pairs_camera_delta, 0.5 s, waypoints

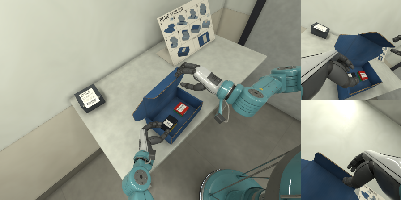R 114 -76 532, -60 -5 80, -47 -78 -41, 29, tips 15 25 124, 21 69 125, 4 70 125. L 50 114 578, 79 -30 54, 61 47 -63, 32, tips 15 -25 124, 21 -69 125, 1 -74 126. Base. Camera 675, -10 -57 -82

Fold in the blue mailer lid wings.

R: position x=+62 y=-75 z=+70 rotation rx=-40.0 ry=-5.8 rz=-9.6 grip=-1 thumb thumb_x=+0 thumb_y=+1 thumb_z=-1 index index_x=+0 index_y=-1 index_z=+0 middle middle_x=+0 middle_y=-1 middle_z=+0 | L: position x=-110 y=-32 z=-45 rotation rx=+0.9 ry=-14.0 rz=-1.2 grip=-2 thumb thumb_x=-1 thumb_y=+0 thumb_z=+0 index index_x=+0 index_y=+0 index_z=+0 middle middle_x=+3 middle_y=+5 middle_z=-1 | base forward=+0 left=+0 turn_left=+0.0
